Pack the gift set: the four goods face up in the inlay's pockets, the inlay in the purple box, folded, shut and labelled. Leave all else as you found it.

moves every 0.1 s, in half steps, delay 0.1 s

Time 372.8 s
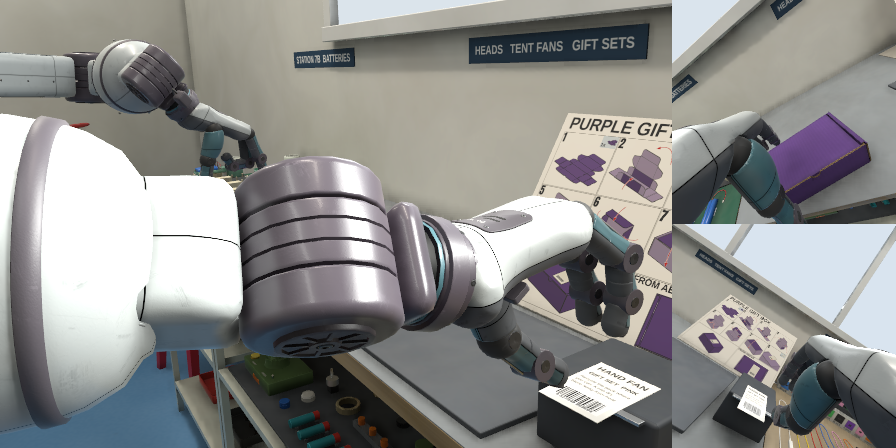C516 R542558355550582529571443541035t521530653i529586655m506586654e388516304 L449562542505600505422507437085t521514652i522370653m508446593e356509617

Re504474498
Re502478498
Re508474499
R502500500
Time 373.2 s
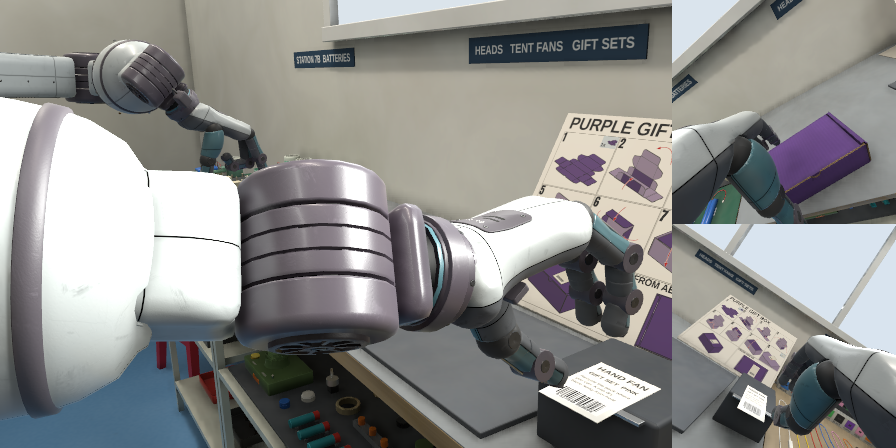C516 R542558355550582529571443541035t521530653i529586655m506586654e388512303 L449562542505600505422507437085t521514652i522370653m508446593e356509617

R502498498e504480500
R500500498e506478500
Re506476500
hold
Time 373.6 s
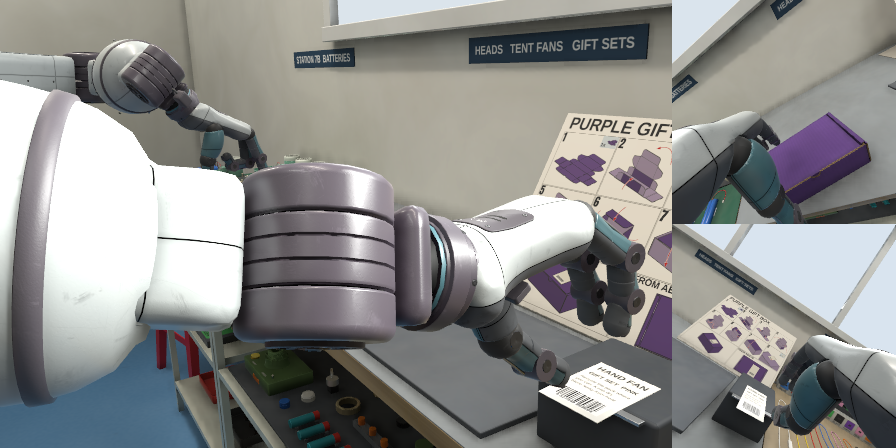C516 R542559355550582529571443541035t521530653i529586655m506586654e389507303 L449562542505600505422507437085t521514652i522370653m508446593e356509617

R500498500e504482500
Re506478500
hold
Re504482502 Le500504500
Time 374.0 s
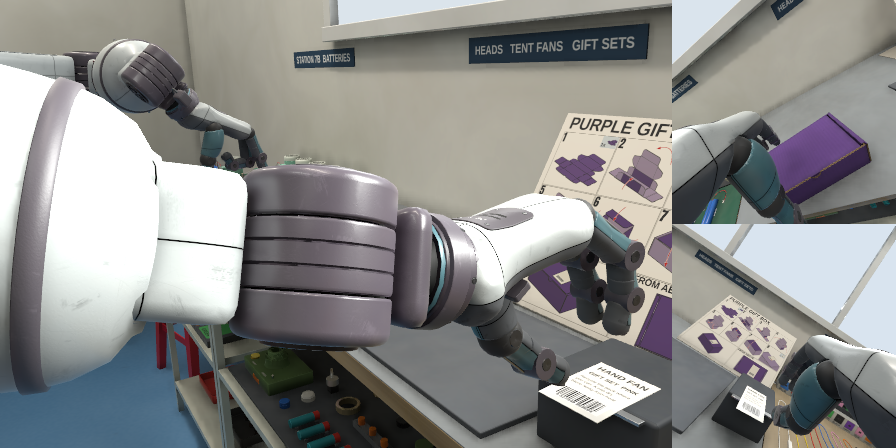C516 R542559355550582529571443541035t521530653i529586655m506586654e390503303 L449562542505600505422507437085t521514652i522370653m508446593e356509617

hold
R500500500e506478501 Le500502500
Re502478502
hold
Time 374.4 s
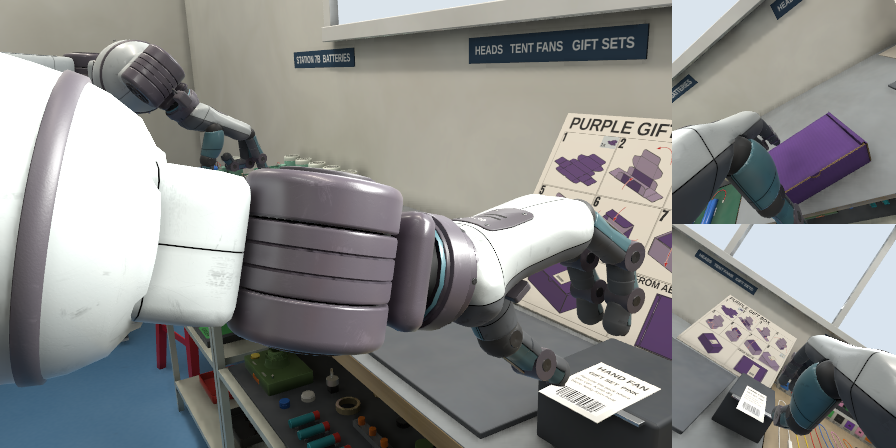C516 R542558355550582529571443541035t521530653i529586655m506586654e391501303 L449562542505600505422507437085t521514652i522370653m508446593e356509617

Re502486502
hold
Re506478503
hold
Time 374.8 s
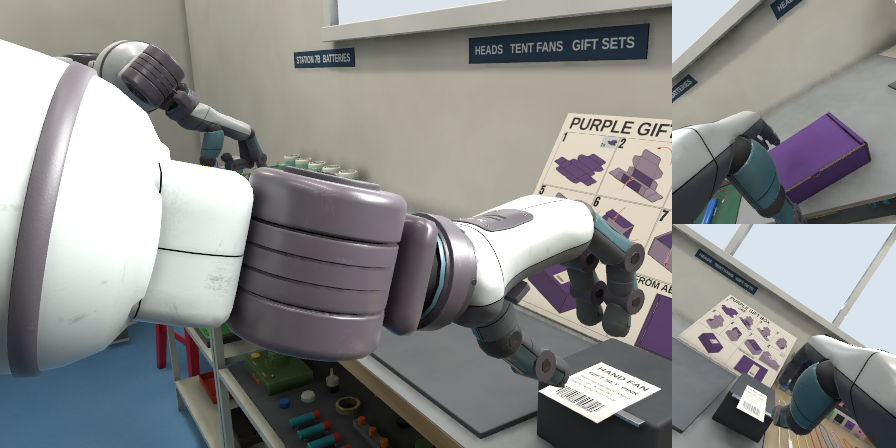C516 R542558355550582529571442541035t521530653i529586655m506586654e392497304 L449562542505600505422507437085t521514652i522370653m508446593e356509617

R500500500e508482503
Re502484502
hold
R500500500e506482503
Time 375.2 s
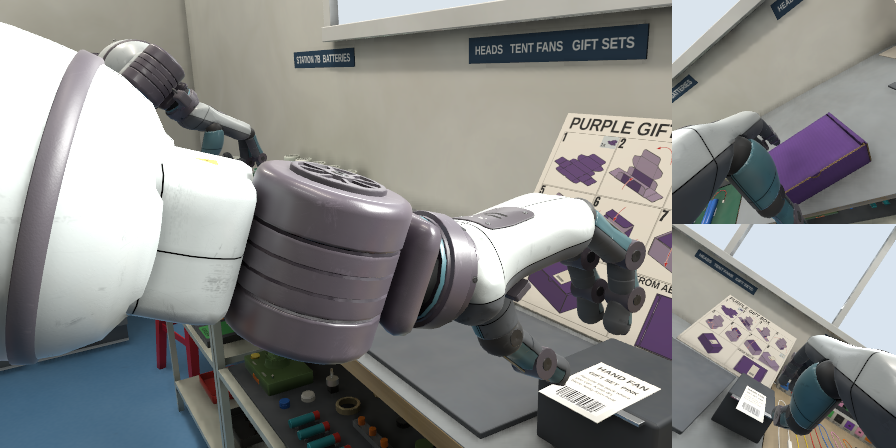C516 R542558355550582529571443541035t521530653i529586655m506586654e393493304 L449562542505600505422507437085t521514652i522370653m508446593e356509617

Re506482503
hold
Re506486503
hold
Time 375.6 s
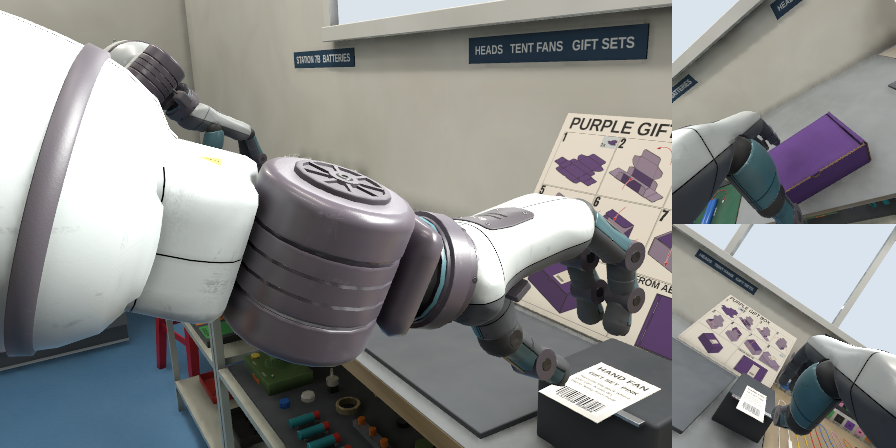C516 R542558355550582529571443541035t521530653i529586655m506586654e394491305 L449562542505600505422507437085t521514652i522370653m508446593e356509617

Re504480504
hold
R500500500e506476505
Re508482505
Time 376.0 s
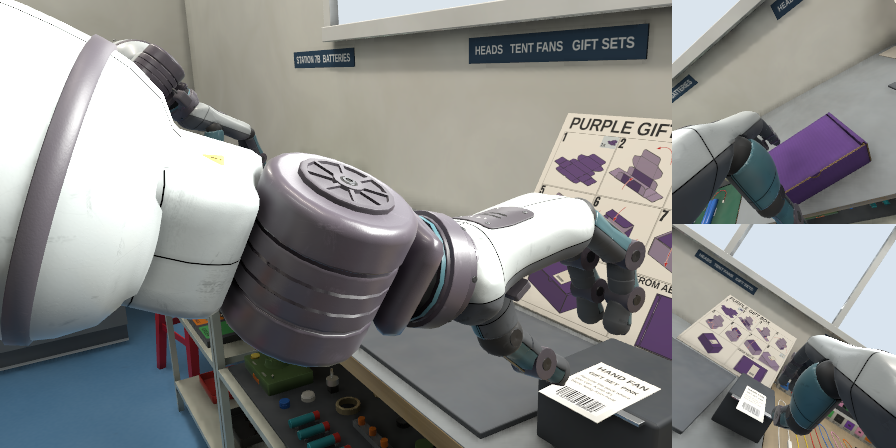C516 R542558355550582529571442541035t521530653i529586655m506586654e395487305 L449562542505600505422507437085t521514652i522370653m508446593e356509617

R500500500e508482505
Re508484505
hold
Re506482505
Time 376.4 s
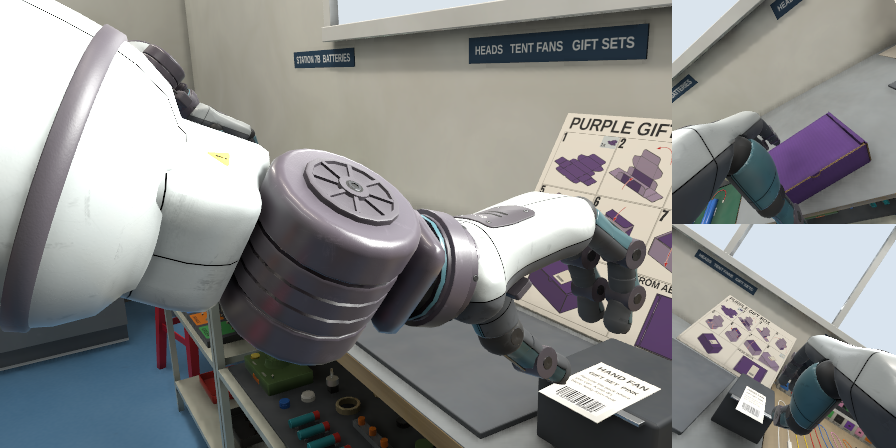C516 R542558355550582529571443541035t521530653i529586655m506586654e396484306 L449562542505600505422507437085t521514652i522370653m508446593e356509617

Re509478507
R500500500498500500500
R500500502e509480507
Re513478509
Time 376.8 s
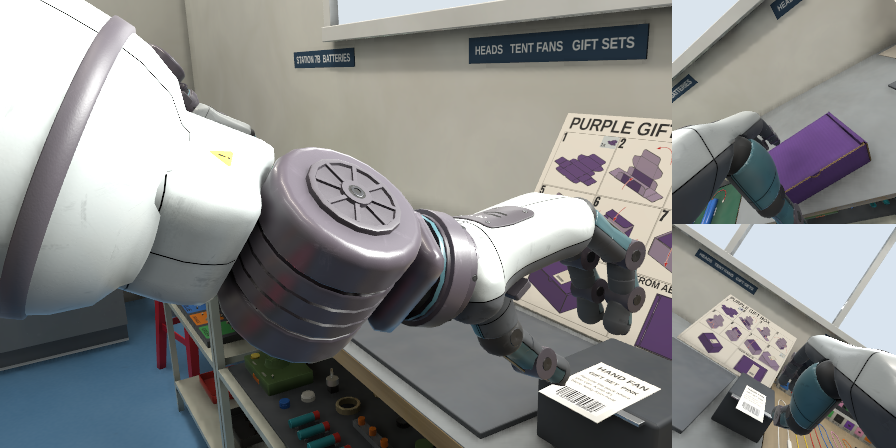C516 R542558355550582528571443541035t521530653i529586655m506586654e398480308 L449562542505600505422507437085t521514652i522370653m508446593e356509617

R500500500e511476509
Re511480509
Re511480509
R500500500e513478511
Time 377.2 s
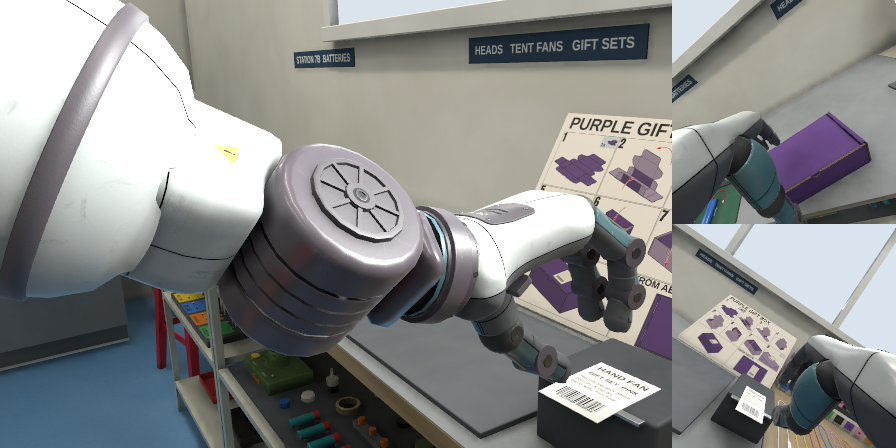C516 R542558355550582528571443541035t521530653i529586655m506586654e400475310 L449562542505600505422507437085t521514652i522370653m508446593e356509617

R496508502503498494500e508494505 Lt500492502i500509502
R486530505511498483500e500526494 Lt500488502i500513502
R480550506518498472500 Lt500486501i500515501
R478556506521500468500 Lt500488500i500512500
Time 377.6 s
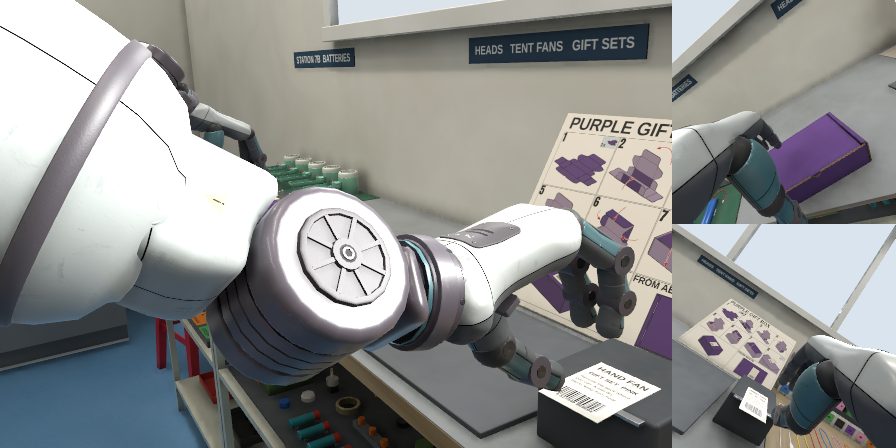C516 R540561356555577532566436539036t521530653i529586655m506586654e401475310 L449562542505600505422507437071t522505654i522381655m508446593e356509617

R480556506521500468500 Lt500490500i500510500
R479556508519500468500 Lt500491500i500510500
R483554509518500470500 Lt500490500i500511500
R491546511516500475500 Lt500489500i500511500
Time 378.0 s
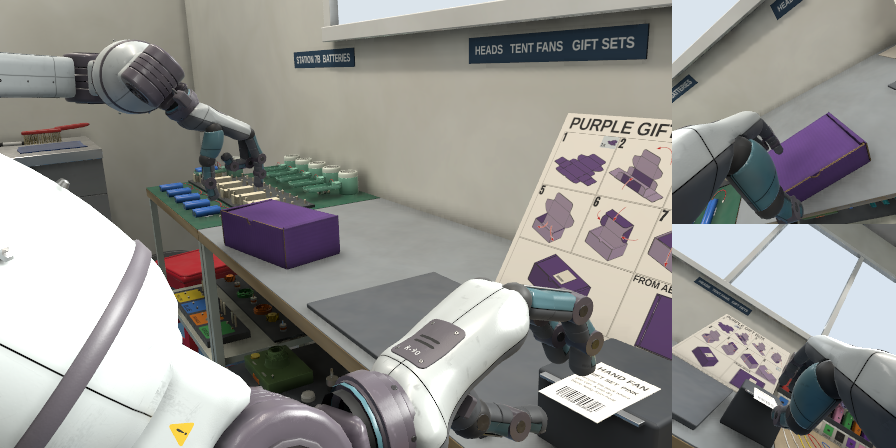C516 R536572358571556542548417528036t521530653i529586655m506586654e405490310 L449562542505600505422507437049t522491653i522397655m508446593e356509617

R505534514510498481500 Lt500490500i500511500
R522518520505498490500 Lt500490500i500511500
R534506523 Lt500491500i501511500
R538502525 Lt500491500i501510500
